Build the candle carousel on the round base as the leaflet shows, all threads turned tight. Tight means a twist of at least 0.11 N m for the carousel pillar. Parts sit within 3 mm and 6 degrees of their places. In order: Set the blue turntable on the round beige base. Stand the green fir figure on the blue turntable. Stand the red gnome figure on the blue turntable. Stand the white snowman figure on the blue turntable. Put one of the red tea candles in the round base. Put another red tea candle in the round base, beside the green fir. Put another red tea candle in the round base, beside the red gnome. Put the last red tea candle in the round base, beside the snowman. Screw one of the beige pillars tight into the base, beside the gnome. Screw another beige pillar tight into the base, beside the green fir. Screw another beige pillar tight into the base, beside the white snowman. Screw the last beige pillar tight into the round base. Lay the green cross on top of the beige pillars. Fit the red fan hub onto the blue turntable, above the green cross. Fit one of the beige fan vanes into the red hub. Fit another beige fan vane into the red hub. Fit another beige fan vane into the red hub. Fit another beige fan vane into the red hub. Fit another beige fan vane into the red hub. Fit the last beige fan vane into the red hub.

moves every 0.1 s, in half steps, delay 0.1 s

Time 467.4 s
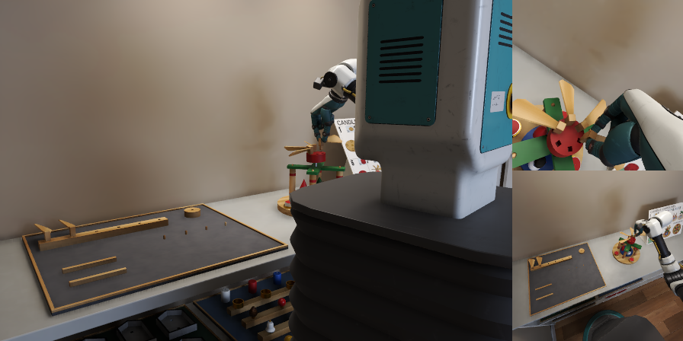C512 R551542570502600502449499586001t515534625i516557626m507544566r490541559l478540554e602536494

hold
R498498496504494498500
R498500494506488498500
R498500494504488498500
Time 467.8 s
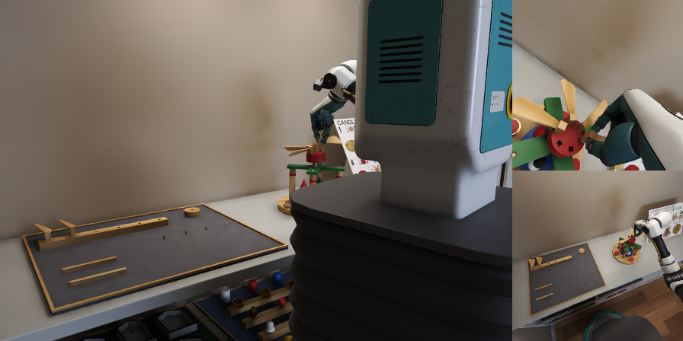C512 R551542570503600504447498585001t515534625i516557626m507544566r490541559l478540554e602537493

R500500496
R500500498
R500502498
R500502498
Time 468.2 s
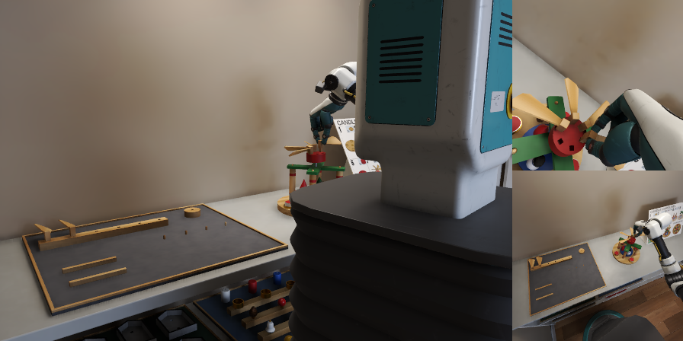C512 R551543570503600505444498582001t515534625i516557626m507544566r490541559l478540554e604537493

R500502496
R500500496
hold
hold
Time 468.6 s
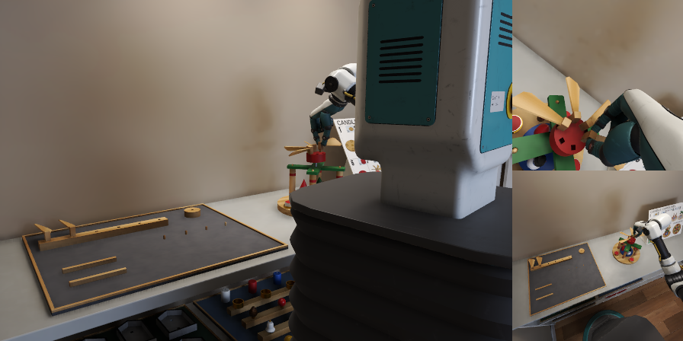C512 R551544570503600505444498583001t515534625i516557626m507544566r490541559l478540554e604537492

R500502498
R500508498
R500512498
R500510496t500504499i500496499
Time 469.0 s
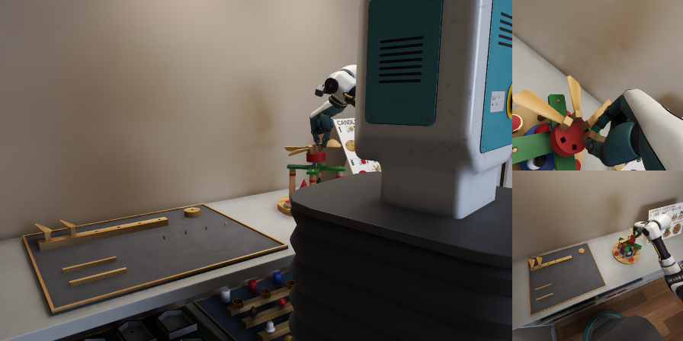C512 R551546570503600505444498583001t515534625i516557626m507544566r490541559l478540554e604537492

Rt500501500i500499500
Rt500499500i500501500
Rt500497500i500503500
Rt500496500i499504500
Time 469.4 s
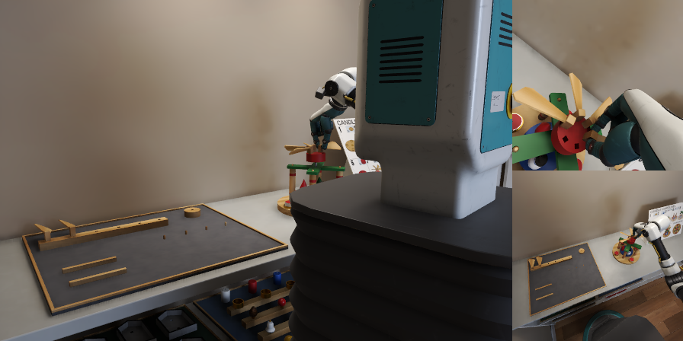C512 R551547570503600505444498583003t515533625i516558626m507544566r490541559l478540554e605538492

hold
Ri500502500
R500496498
hold
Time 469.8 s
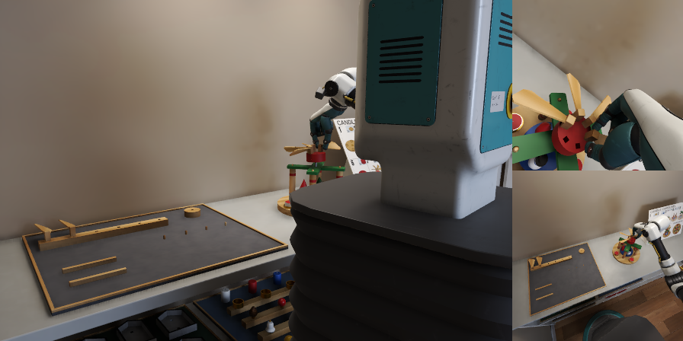C512 R551547570503600505444498583008t515530625i515562626m507544566r490541559l478540554e605538491

hold
hold
R498496498500492500500
R498494500500482500500
R496494502500470500500
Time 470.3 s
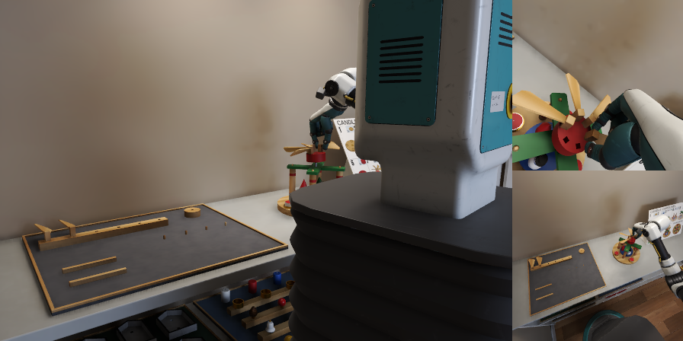C512 R551547570503600505441498581008t515530625i516562626m507544566r490541559l478540554e605538492

R496494502500464500500
R494496500500460500500i499501500m500500501r500500501l500500501
R494494500502460500500
R492496500502460500500
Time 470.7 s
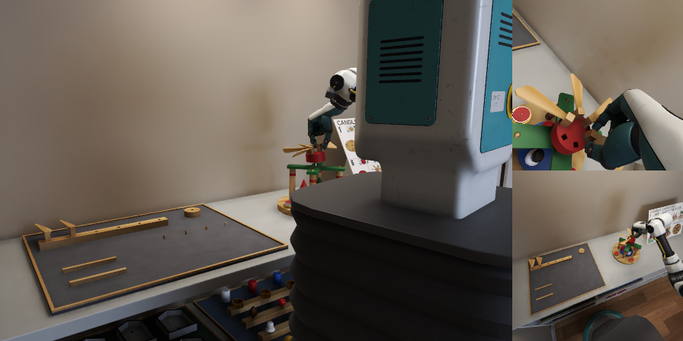C512 R550547571502600505423498564008t515530625i515562626m507544566r490541560l478540554e607534494

R492496500500462500500i500501500
R492496500500460502500t500501500
R494496500500460502500
R494496500500460500500
